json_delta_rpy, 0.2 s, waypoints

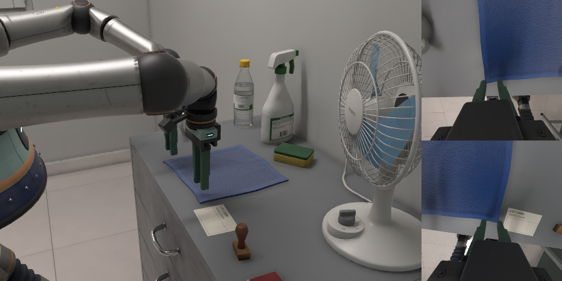R 490 -63 49, -1 0 -100, 7 -100 0, 25. L 482 134 50, 0 1 -100, 6 -100 -1, 25. Camera 193 -833 513, 35 84 -40, 92 -39 -1

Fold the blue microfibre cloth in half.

{"right": {"position": {"x": 1.0, "y": -0.1, "z": -5.0}}, "left": {"position": {"x": 0.0, "y": 0.0, "z": -5.0}}}
